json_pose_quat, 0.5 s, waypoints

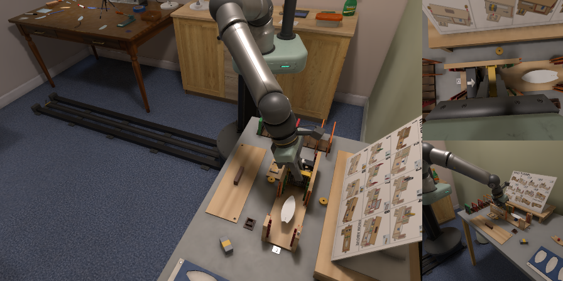R 725 55 64, 17 37 -91, 91 -40 0, 14. Base. Camera 1229 -146 671, -73 -6 -68, -2 100 -6
{"arm": {"position": [0.725, 0.055, 0.064], "rotation": [0.114, -0.819, -0.534, -0.175], "gripper": 0.014}, "base": [0.000, 0.000, 0.000]}

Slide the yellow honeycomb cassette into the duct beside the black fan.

{"arm": {"position": [0.725, 0.056, 0.064], "gripper": 0.030}}
